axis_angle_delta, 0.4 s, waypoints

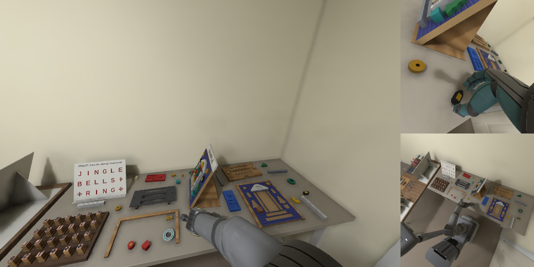R 382 31 32, -1 0 -100, 65 -76 0, 43, tips 12 11 104, 20 67 105, 5 67 105. Base. Camera 31 143 635, 91 -15 -39, -17 -99 0

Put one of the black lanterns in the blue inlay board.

position: 0.0 0.1 -1.6; rotation: 0.69 -0.58 0.44 0.1; gripper: 3.2; thumb: 0.0 0.3 0.0; index: 0.0 -0.3 0.0; middle: 0.0 -0.3 0.0
base: 0.0 0.0 0.0
